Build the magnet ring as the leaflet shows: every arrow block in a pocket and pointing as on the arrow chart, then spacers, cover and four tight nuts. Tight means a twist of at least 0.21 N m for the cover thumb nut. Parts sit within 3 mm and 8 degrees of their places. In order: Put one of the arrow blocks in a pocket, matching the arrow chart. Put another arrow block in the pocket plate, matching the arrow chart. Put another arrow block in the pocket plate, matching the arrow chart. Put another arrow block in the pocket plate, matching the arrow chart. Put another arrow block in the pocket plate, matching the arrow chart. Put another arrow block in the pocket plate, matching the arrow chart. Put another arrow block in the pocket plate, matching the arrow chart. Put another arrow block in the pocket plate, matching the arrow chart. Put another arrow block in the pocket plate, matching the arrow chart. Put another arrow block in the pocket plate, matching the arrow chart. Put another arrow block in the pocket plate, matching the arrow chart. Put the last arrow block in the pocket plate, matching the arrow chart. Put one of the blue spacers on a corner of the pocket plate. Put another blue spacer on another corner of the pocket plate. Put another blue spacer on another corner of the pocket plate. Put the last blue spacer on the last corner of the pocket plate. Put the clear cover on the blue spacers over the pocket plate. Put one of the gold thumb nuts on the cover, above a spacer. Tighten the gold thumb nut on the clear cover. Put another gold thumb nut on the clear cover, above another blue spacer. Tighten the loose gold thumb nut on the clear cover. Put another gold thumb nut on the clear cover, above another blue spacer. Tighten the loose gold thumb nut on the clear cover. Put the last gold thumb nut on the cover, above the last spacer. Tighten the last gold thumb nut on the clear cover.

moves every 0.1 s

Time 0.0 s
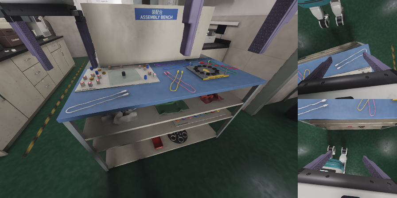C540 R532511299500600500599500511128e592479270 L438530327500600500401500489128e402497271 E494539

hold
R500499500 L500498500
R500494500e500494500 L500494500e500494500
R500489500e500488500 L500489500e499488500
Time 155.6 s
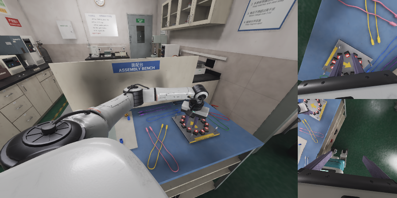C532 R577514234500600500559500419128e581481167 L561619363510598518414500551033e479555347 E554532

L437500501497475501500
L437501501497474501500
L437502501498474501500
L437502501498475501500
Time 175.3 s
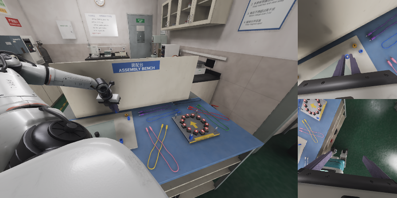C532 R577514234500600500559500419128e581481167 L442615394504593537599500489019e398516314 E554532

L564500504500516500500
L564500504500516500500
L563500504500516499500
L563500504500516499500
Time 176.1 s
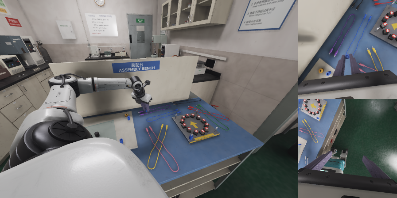C532 R577514234500600500559500419128e581481167 L498615397522593530582499443019e417541338 E554532

L563500504501516499500e542530521
L563500504501516500500e547528518
L564499503501516500500e551524515
L563500503501516499500
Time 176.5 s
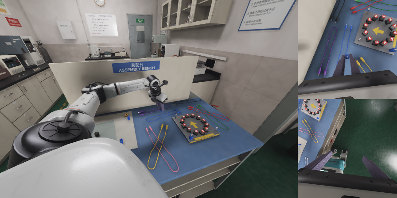C532 R577514234500600500559500419128e581481167 L527615399529593524565499424019e438554346 E554532

L561499504501516499500
L557500503501515499500
L547504502501512499500
L534509502501508500500
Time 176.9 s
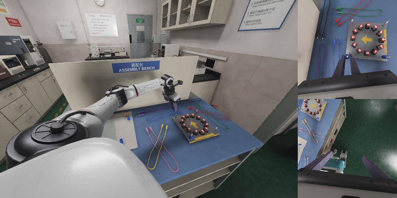C532 R577514234500600500559500419128e581481167 L549616400533593517548499412019e461559348 E554532

L517512502501504500500
L505513501
L500509500500500499500
hold
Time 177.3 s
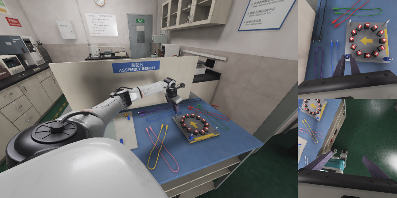C532 R577514234500600500559500419128e581482167 L552620400534593517546499411019e467560348 E554532

hold
L500503499
L500507498500500501500
L500509498
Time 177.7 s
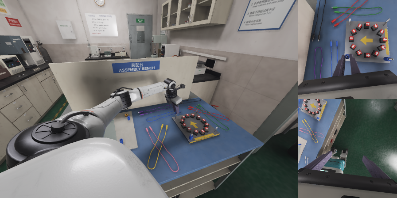C532 R577514234500600500559500419128e581482167 L552622399533593517546500411019e467561347 E554532

L500510499
L500513500
L500516500
L500518500
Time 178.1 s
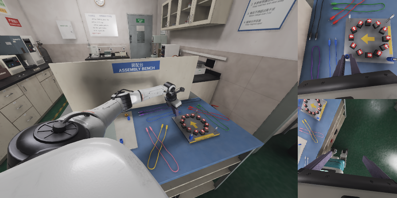C532 R577514234500600500559500419128e581482167 L552627399533593517546500411019e467563347 E554532

L500518500
L500515500
L500512500
L500507500
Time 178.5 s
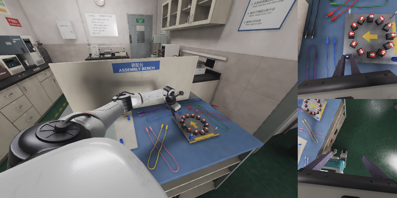C532 R577514234500600500559500419128e581482167 L552635399533593517546500411019e468565346 E554532

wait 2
L500499500500500500515
L500499500500500500510
hold
L500500500
hold
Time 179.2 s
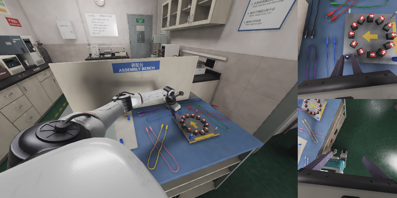C532 R577514234500600500559500419128e581482167 L552635399533593517546500411029e468566346 E554532

hold
L500499500
L500493500
L499484500
L495472497
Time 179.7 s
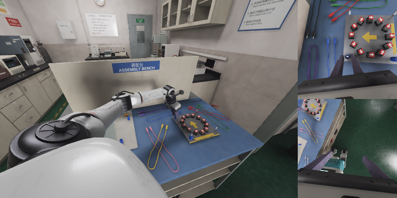C532 R577514234500600500559500419128e581482167 L552631399533593517546500411029e467564346 E554532

L488465493499500501505
L475470486498500503500
L461480479498500504500
L452492474497500505500
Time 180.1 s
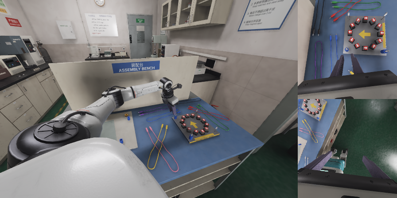C532 R577514234500600500559500419128e581482167 L542619393530594516546500411029e454559348 E554532

L448499472496500506500
L446502471496501506500
L446502470496501506500
L446501470496500506500
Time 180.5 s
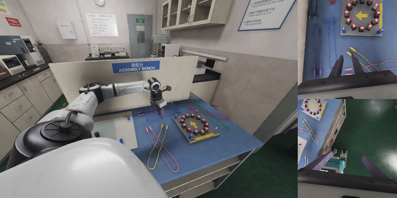C532 R577514234500600500559500419128e581482167 L519618381523597512546500411034e433552345 E554532

L446501470496500506500
L446502471496500506500
L446502471496500506500
L446501470496500506500
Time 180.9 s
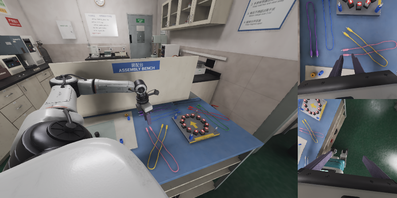C532 R577514234500600500559500419128e581482167 L498618370515598508546500411034e416539337 E554532

L446501470496500506500
L446501471497500506500e471467470
L446501471497500506500e475469468
L449503472496500505500e480472469
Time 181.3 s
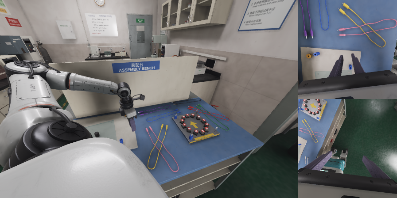C532 R577514234500600500559500419128e581482167 L471619355506600504546501411034e403524324 E554532

L454508475496500505500
L467518482
L480526489498500503500
L490523495
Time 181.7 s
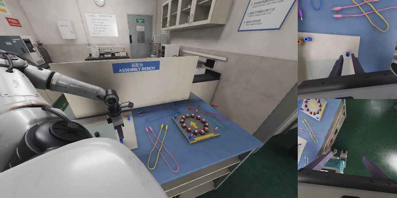C532 R577514234500600500559500419128e581482167 L456626347501600500546500411034e400518317 E554532

L497516499
L499508499
L500502500
hold
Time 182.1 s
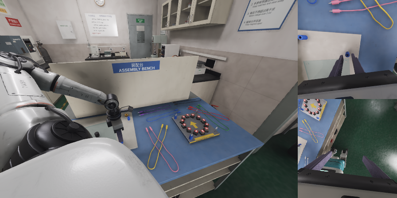C532 R577514234500600500559500419128e581482167 L455630346500600500546500411034e401519319 E554532

hold
hold
L502503500
L503508501
L502513501
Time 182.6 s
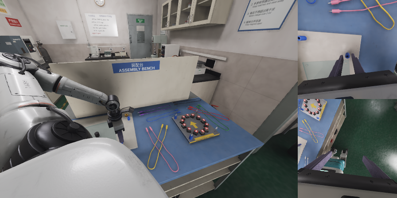C532 R577514234500600500559500419128e581482167 L456633347500600500546500411034e401520321 E554532

L500515500
L500513500
L500508500
L500504500
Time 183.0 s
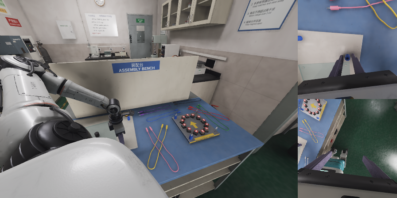C532 R577514234500600500559500419128e581482167 L456638346500600500546500411034e403522323 E554532

hold
hold
L500500500500501500466
hold
hold
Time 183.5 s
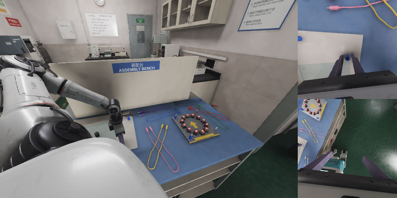C532 R577514234500600500559500419128e581482167 L456638347500600500545500411026e403522323 E554532

hold
hold
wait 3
L500494499
L500486499
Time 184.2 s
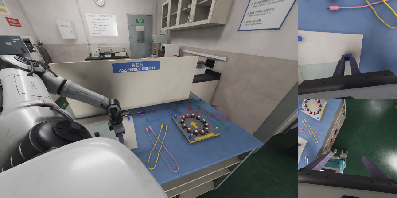C532 R577514234500600500559500419128e581482167 L456637346500600500545500411019e403522323 E554532

L501474500
L500465501
L500464500e490490482
L500468499
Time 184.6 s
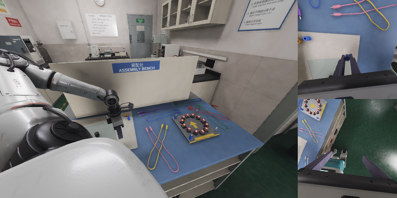C532 R577514234500600500559500419128e581482167 L456623347500600500545500411019e399517316 E554532

L500477499
L500486500
L500494500
hold
